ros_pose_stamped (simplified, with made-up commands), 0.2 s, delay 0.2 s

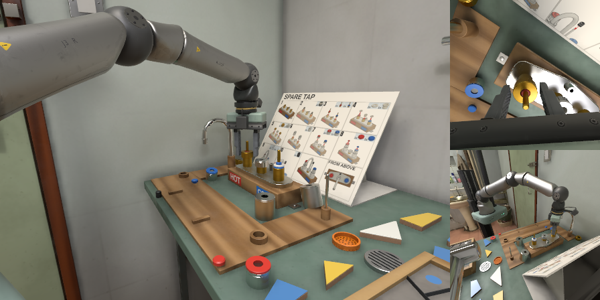R 740 36 98, 0 0 -100, 17 -99 0, 45. Base. Camera 76 -345 285, 80 56 -23, 56 -82 -4
pose: {position: {x: 0.7398, y: 0.0362, z: 0.0976}, orientation: {x: -0.996, y: -0.084, z: 0.000, w: 0.000}}
gripper: {position: 0.0452}
base: {forward: 0.0000, left: 0.0000, turn_left: 0.000}

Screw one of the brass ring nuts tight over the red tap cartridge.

pose: {position: {x: 0.7398, y: 0.0361, z: 0.0989}, orientation: {x: -0.974, y: -0.226, z: 0.000, w: 0.000}}
base: {forward: -0.0001, left: -0.0002, turn_left: 0.000}
